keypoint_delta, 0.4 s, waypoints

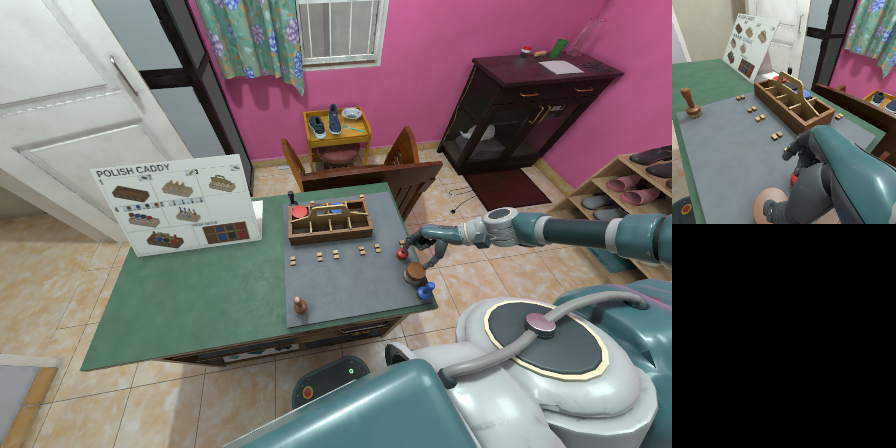R 227 584 292, -39 86 -33, -68 -3 73, 37, tips 15 11 124, 15 82 125, 6 44 74, -10 40 66, -21 39 59. Base. Head -22 55. Camera 701, 0 82 57, 100 0 0

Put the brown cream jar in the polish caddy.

R518518477500501499497501508t500500500i500500500m500500500r500500500l501499499 B500499500 E501500
